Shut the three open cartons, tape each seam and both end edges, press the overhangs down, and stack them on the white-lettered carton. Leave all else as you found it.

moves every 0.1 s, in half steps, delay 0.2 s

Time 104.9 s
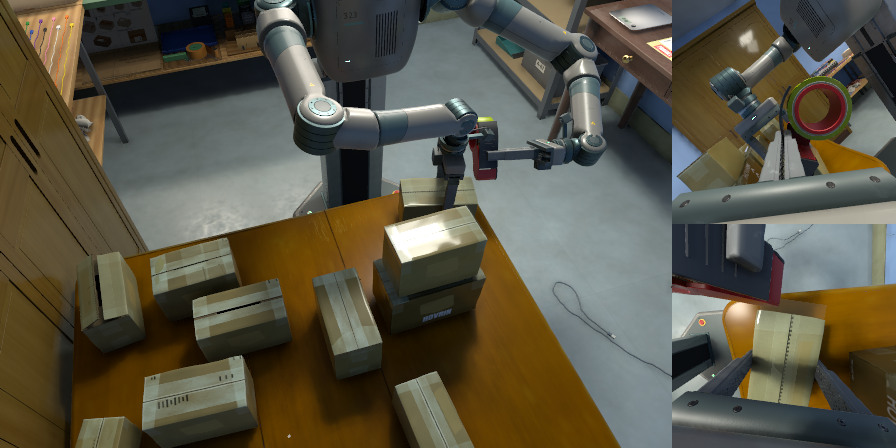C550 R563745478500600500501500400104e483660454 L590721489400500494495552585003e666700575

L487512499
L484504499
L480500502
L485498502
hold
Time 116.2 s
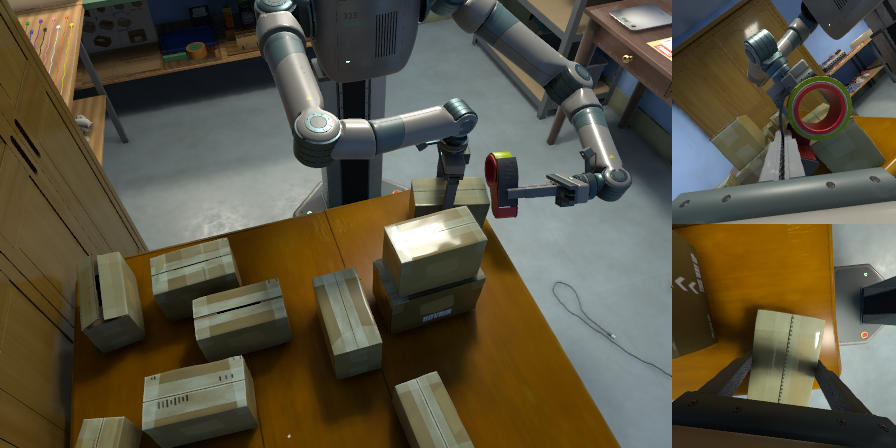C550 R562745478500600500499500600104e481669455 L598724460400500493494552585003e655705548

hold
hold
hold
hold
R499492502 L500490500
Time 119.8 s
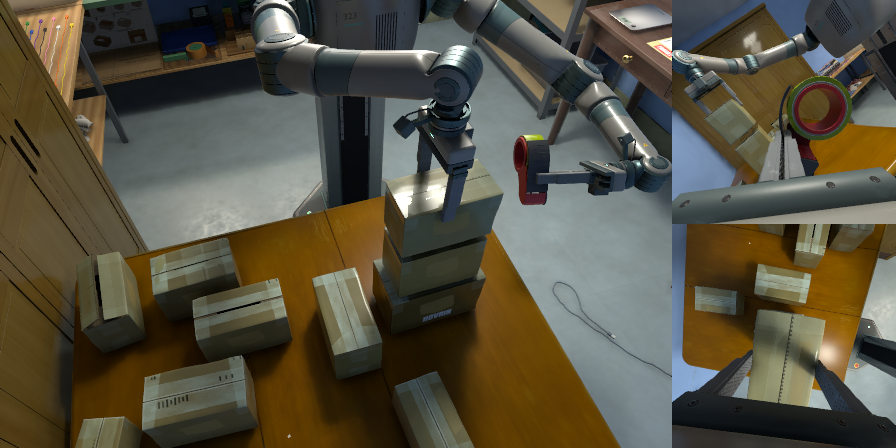C550 R540672410500600500471500596104e469623455 L609706455400500499500552585003e656696538

L496496502
hold
hold
hold
R495496504
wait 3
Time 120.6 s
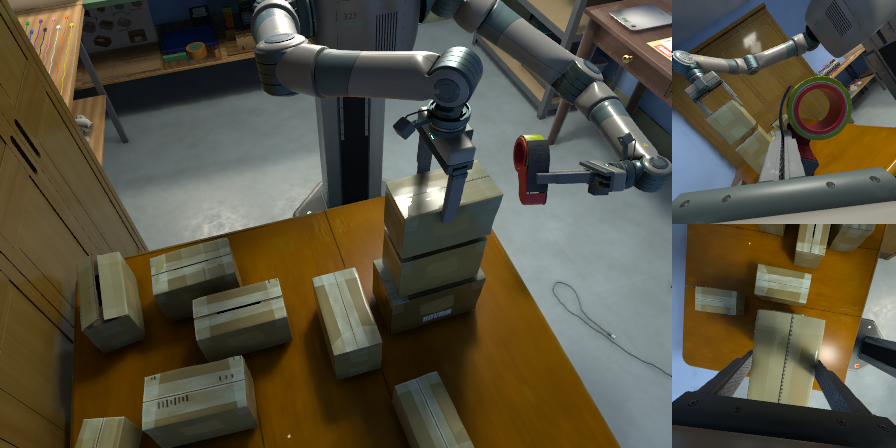C550 R539672410500600500471500596104e469623455 L609706455400500499500552585003e656696538

hold
R498500503
R498504503
R498508503
R496514502
R496516502
R496516502
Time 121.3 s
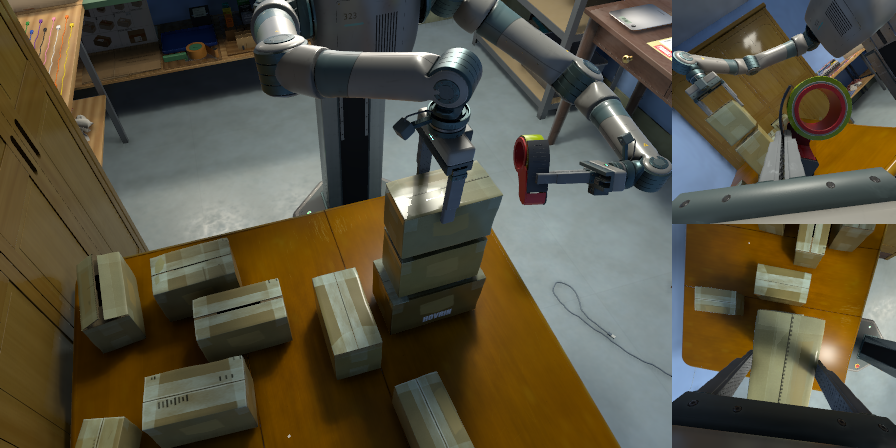C550 R539673410500600500471500596104e469624455 L609706455400500499500552585003e656696538

R496512502
R496508502
R496506502
hold
hold
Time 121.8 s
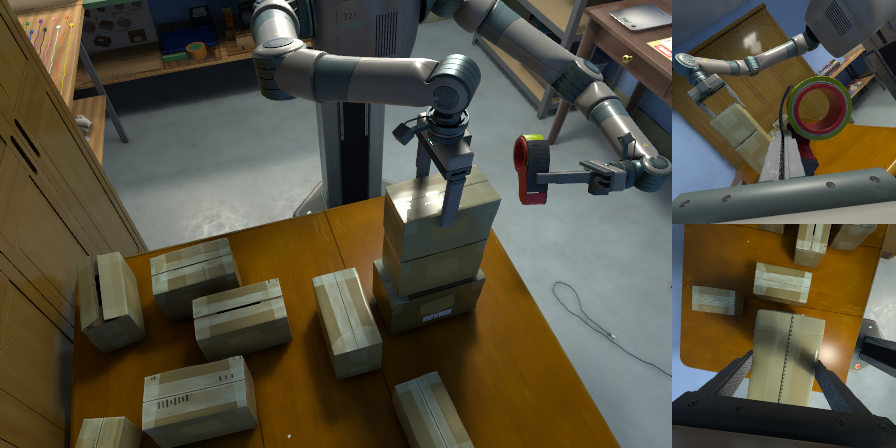C550 R539676410500600500471500596104e468625455 L609706455400500499500552585003e656696538

R496498502
hold
hold
hold
hold
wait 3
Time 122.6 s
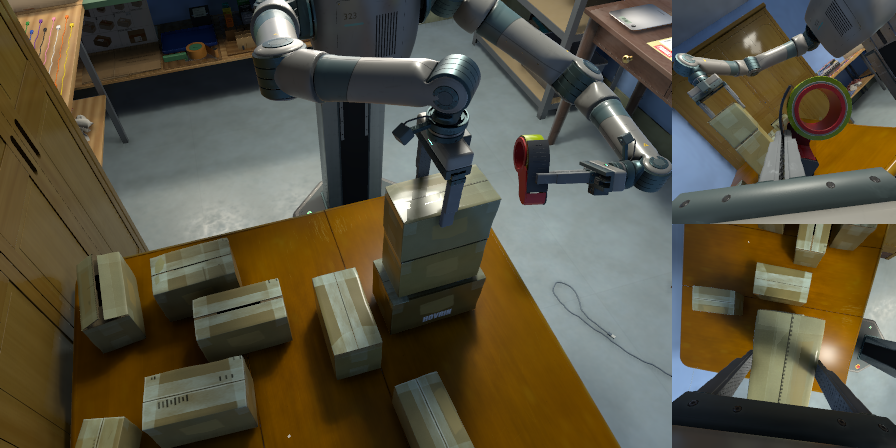C550 R539676410500600500471500596104e468625455 L609706455400500499500552585003e656696538

R496498502500500500518
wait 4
R498494503
R497486501
R497468501
R497444501
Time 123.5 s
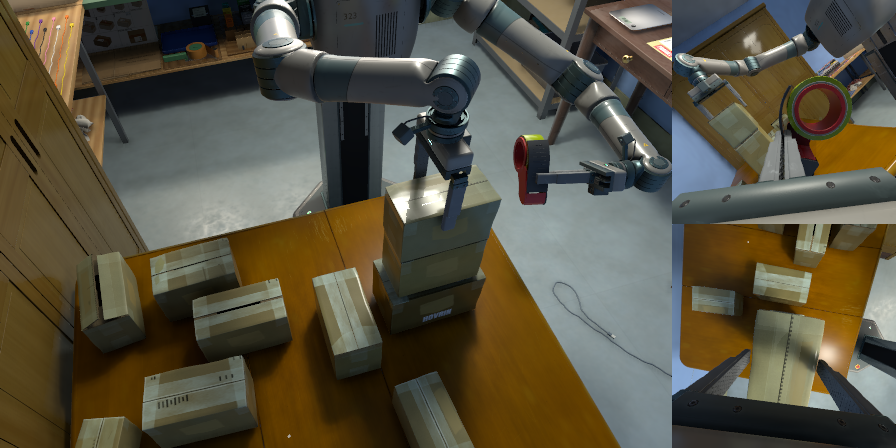C550 R539675410500600500471500596122e468625455 L609706455400500499500552585003e656696538

R492422502501502498500
R483408504501504498500
R466416505500506500500e498452518
R446432504498510499500e471450513
R421462502500516500500
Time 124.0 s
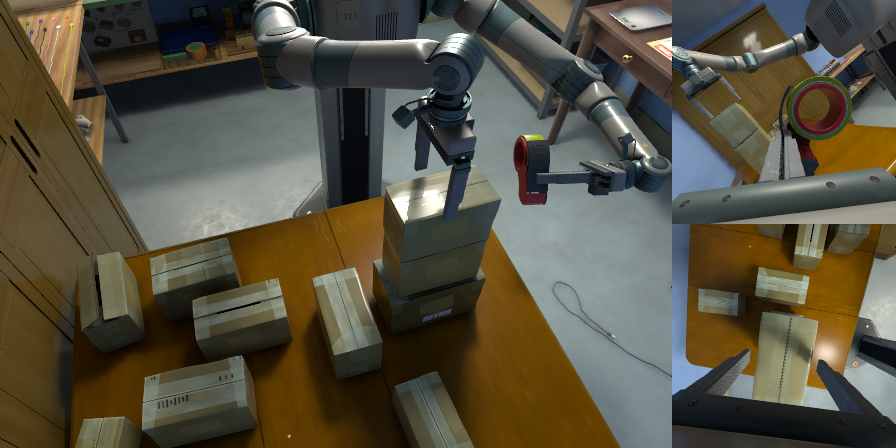C550 R538663410500600500472500596122e470617457 L609706455400500499500552585003e656696538

R397492502500522500500
R380518500500526500500
R368536500500528500500
R361544500500530500500
R360548502500530500500
